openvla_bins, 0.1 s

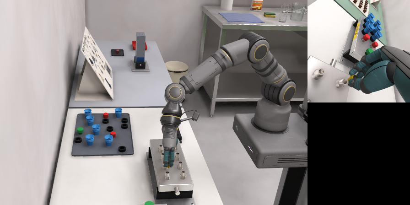R 49 189 1135, -6 89 44, -19 43 -88, 4, tips 12 32 104, 20 47 105, 5 49 105. Base. Camera 812, 5 -89 -45

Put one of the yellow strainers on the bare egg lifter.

127 131 130 128 128 128 0 128 127 129 128 127 127 128 128 128 128 128 128
